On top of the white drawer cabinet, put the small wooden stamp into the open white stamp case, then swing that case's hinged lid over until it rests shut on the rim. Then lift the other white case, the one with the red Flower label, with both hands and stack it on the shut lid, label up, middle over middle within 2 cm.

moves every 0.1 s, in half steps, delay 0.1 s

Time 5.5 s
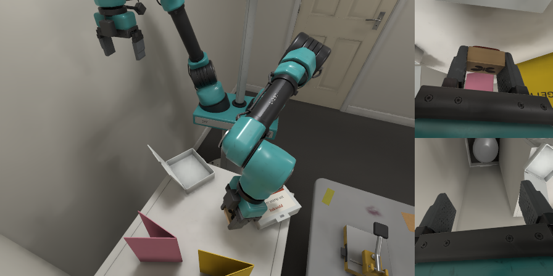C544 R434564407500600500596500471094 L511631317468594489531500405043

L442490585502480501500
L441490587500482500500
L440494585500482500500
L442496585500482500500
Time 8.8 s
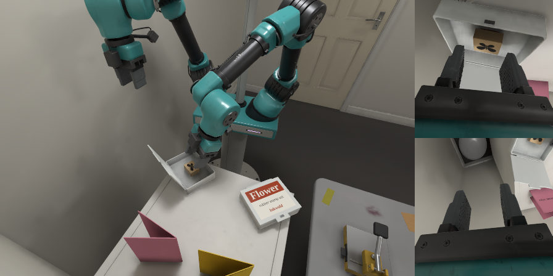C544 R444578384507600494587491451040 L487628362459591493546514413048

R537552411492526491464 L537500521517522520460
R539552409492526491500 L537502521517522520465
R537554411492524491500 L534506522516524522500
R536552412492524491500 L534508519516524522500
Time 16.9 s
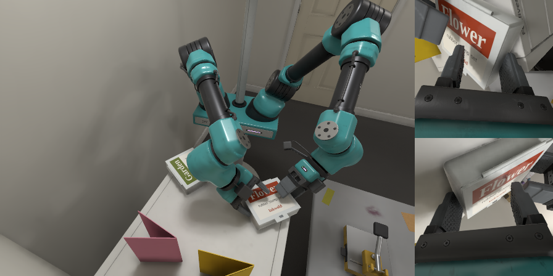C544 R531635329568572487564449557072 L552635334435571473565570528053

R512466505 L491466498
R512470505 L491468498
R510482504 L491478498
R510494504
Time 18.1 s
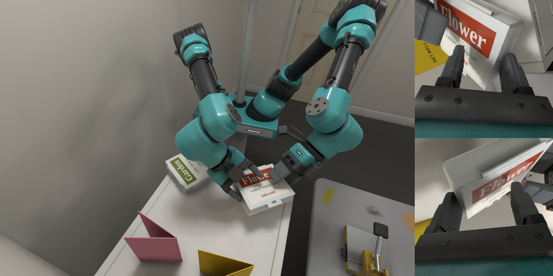C544 R523621333567573484567450555072 L544622338435572475567570526053

R421496548501510496500 L405492537497512503500
R423498550503508497500 L406496538499512504500
R421500548503508497500 L406498538499510504500
R420500550501508498500 L405500537500510503500
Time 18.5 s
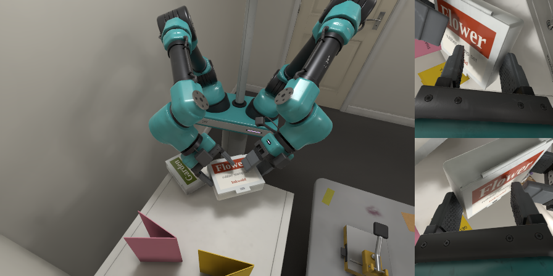C544 R504620343566572479571449549072 L526621346433571481569570520053

R420502550501508498500 L404502538499512502500
R421504548503510497500 L406502538497512503500
R423506547503510497500 L408502537499510504500
R428506544503508497500 L412504535500510503500
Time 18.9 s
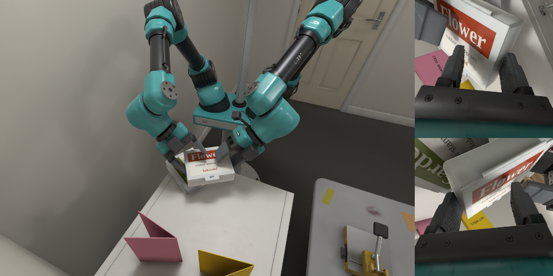C544 R485621353564572473575450543071 L507621355432572486570570514053

R446510535503504497500 L430508529500508503500
R466516524501502496500 L449514519499506504500
R487522512 L471518509
R500522506501500498500 L485520503
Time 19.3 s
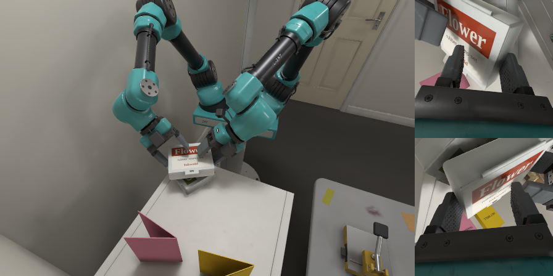C544 R473623360563572470577449539071 L494623360431572490571570510053

R509520502 L492518501
R509514502 L493512499
R510508501 L493506499
hold
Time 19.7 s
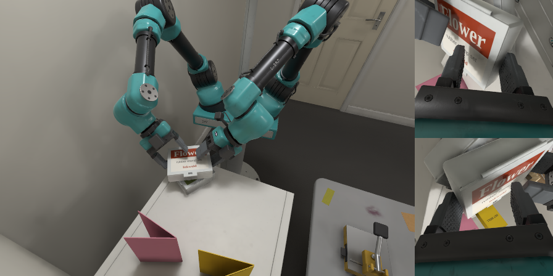C544 R472626360562572470577450539071 L494626360431571490571570510052

hold
R501500498 L500502500
R493498499 L509500502
R479494497 L522494506
R467484501500498497511 L533484510499500502529
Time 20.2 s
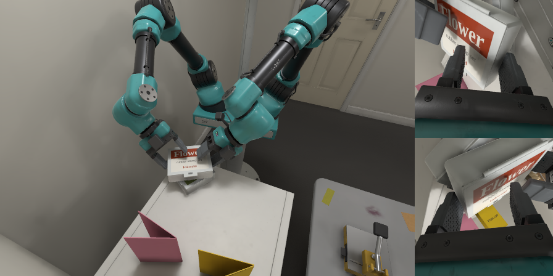C544 R472626360563572471577449539069 L495627360430571490570570510051

R470458514 L527458521500500500500
R476432527500500500500 L514432533
R474420546 L511420552
R472426557 L512426563
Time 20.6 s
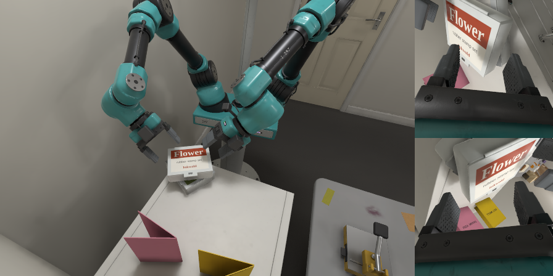C544 R465617363564572471576448539080 L500618365430571490570571510069

R477442548 L508444555
R485464532 L507466535
R493486515 L503484515
hold
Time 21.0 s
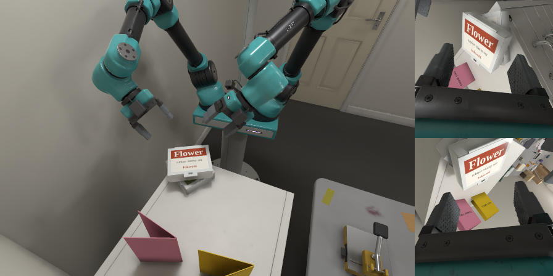C544 R460605373564572471576448539080 L502605376430571490570571510080

hold
R500498500
hold
hold
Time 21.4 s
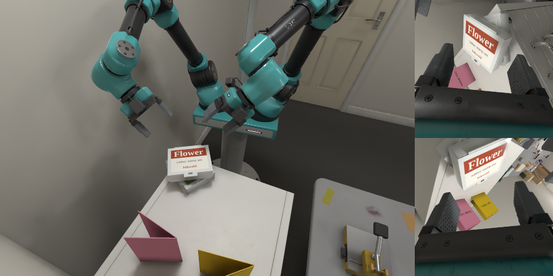C544 R460604373564572471576448539080 L502604377430571490570571510080

hold
hold
hold
hold
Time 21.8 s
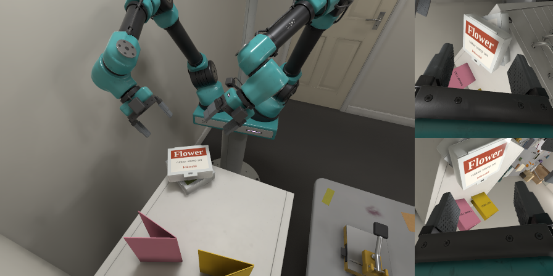C544 R460604373564572471576448539080 L502604377430571490570571510080

hold
hold
hold
hold
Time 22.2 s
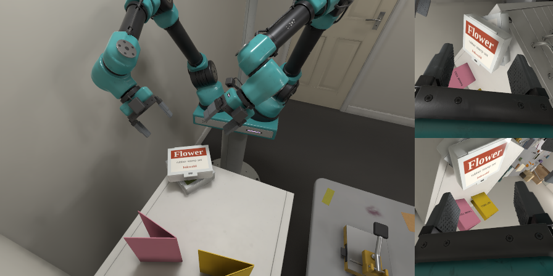C544 R460604373564572471576448539080 L502604377430571490570571510080

done
